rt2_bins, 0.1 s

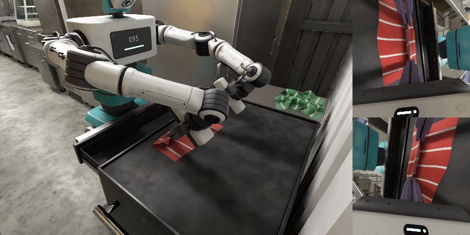R 450 -134 987, -64 22 -74, 75 0 -66, 4. L 459 12 987, -64 -20 -74, -76 0 65, 4. Base. Camera 780 -538 1382, -52 67 -53, 79 61 0

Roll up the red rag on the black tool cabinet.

0 129 128 128 127 128 128 247 128 128 128 128 128 128 255 128 128 128
